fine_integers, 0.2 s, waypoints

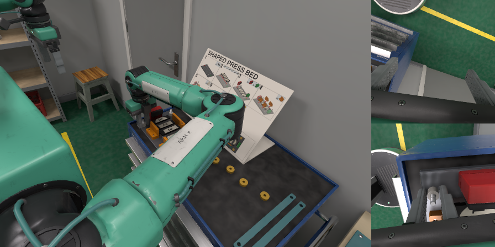R 489 177 28, 0 0 -100, 100 -9 0, 22. L 297 380 275, 0 0 -100, 0 100 0, 110. Base. Camera 108 -388 593, 58 50 -64, 69 -73 5
48863,17709,2796,23210,21153,-88,2151,29691,38029,27523,16,-31398,22,11000,0,0,0

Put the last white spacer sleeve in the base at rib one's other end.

48903,17735,2735,23250,21193,-143,2685,29745,38003,27523,14,-31407,9,11000,13,-24,1
